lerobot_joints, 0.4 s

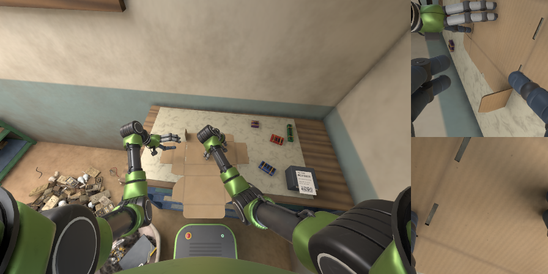R joints -26 17 77 -39 -87 -100, 565 -63 885, 1 1 -100, -58 82 0, 126, tips 0 -75 146, 12 74 146, -12 74 147. L joints 14 12 91 24 -103 -89, 551 164 983, 16 -88 -44, -7 43 -90, 60, tips 0 39 145, 12 -37 146, -12 -37 146. Torso joints 725. Base. Head 0 56. Camera 100 2 1719, 56 0 -83, 0 -100 0
{"right_j1.pos": -25.7, "right_j2.pos": 17.3, "right_j3.pos": 77.1, "right_j4.pos": -39.1, "right_j5.pos": -86.8, "right_j6.pos": -99.9, "right_grip.pos": 100, "right_thumb_x.pos": 0.0, "right_thumb_y.pos": -75.3, "right_thumb_z.pos": 145.9, "right_index_x.pos": 11.5, "right_index_y.pos": 74.3, "right_index_z.pos": 146.4, "right_middle_x.pos": -11.5, "right_middle_y.pos": 74.2, "right_middle_z.pos": 146.8, "left_j1.pos": 13.8, "left_j2.pos": 11.6, "left_j3.pos": 90.9, "left_j4.pos": 24.5, "left_j5.pos": -102.7, "left_j6.pos": -88.6, "left_grip.pos": 47, "left_thumb_x.pos": 0.0, "left_thumb_y.pos": 39.2, "left_thumb_z.pos": 145.2, "left_index_x.pos": 11.5, "left_index_y.pos": -37.5, "left_index_z.pos": 146.4, "left_middle_x.pos": -11.5, "left_middle_y.pos": -37.5, "left_middle_z.pos": 146.4, "t1.pos": 724.6, "forward.pos": 0.0, "left.pos": 0.0, "turn_left.pos": 0.0, "pan.pos": 0.0, "tilt.pos": 56.1}

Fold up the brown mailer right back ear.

{"right_j1.pos": -25.7, "right_j2.pos": 17.2, "right_j3.pos": 75.1, "right_j4.pos": -39.7, "right_j5.pos": -85.4, "right_j6.pos": -99.2, "right_grip.pos": 93, "right_thumb_x.pos": 0.0, "right_thumb_y.pos": -72.9, "right_thumb_z.pos": 146.6, "right_index_x.pos": 11.5, "right_index_y.pos": 66.5, "right_index_z.pos": 149.3, "right_middle_x.pos": -11.5, "right_middle_y.pos": 68.9, "right_middle_z.pos": 148.2, "left_j1.pos": 22.7, "left_j2.pos": 0.2, "left_j3.pos": 97.9, "left_j4.pos": 23.9, "left_j5.pos": -102.7, "left_j6.pos": -98.8, "left_grip.pos": 47, "left_thumb_x.pos": 0.0, "left_thumb_y.pos": 39.4, "left_thumb_z.pos": 145.0, "left_index_x.pos": 11.5, "left_index_y.pos": -37.2, "left_index_z.pos": 146.5, "left_middle_x.pos": -11.5, "left_middle_y.pos": -37.2, "left_middle_z.pos": 146.5, "t1.pos": 723.7, "forward.pos": -0.1, "left.pos": 0.1, "turn_left.pos": 0.0, "pan.pos": 0.1, "tilt.pos": 56.0}
